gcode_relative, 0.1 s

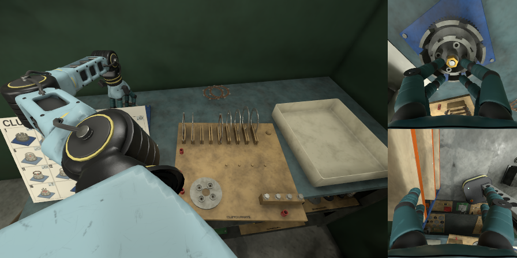R 271 -499 271, -1 0 -100, -95 32 0, 112, tips 19 -66 131, 19 66 131, -19 66 131, -19 -66 131. L 142 715 98, 4 -7 -100, 81 59 -1, 27, tips 19 22 131, 19 -22 131, -19 -21 131, -19 21 131. Base. Head 59 49. Camera 91 67 642, 34 56 -76, 86 -52 0

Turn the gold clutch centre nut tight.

T2 G91 G1 X1.3 Y3.5 Z-0.2 A0.1 B0.1 C12.6 S27.9
